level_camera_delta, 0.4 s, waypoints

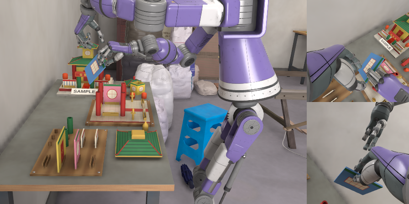R -201 311 1349, -69 73 -3, -66 -64 -40, 0, tips 14 39 124, 24 54 126, 6 55 125, -10 42 56. L -222 216 1300, 46 83 33, 89 -42 -19, 39, tips 15 -17 125, 24 -69 126, 6 -74 126, -10 -40 66. Base. Camera 1346, 2 33 94, 100 -5 0

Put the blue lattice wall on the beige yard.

R483506521493517469500t502516494i498491497m500494497r500500501 L543495466496528520484t500491500i500507499m500510500r500500500
